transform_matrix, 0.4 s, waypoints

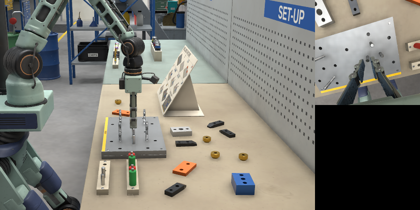R 423 -11 99, 0 0 -100, 1 -100 0, 22. Base. Camera 417 -1542 630, 6 95 -29, 100 -6 1
matrix: 1.000 0.009 0.000 0.423 0.009 -1.000 -0.003 -0.011 0.000 0.003 -1.000 0.099; gripper: 0.022
base: 0.000 0.000 0.000

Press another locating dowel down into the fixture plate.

matrix: 1.000 0.010 -0.001 0.423 0.010 -1.000 -0.003 -0.010 -0.001 0.003 -1.000 0.099; gripper: 0.000
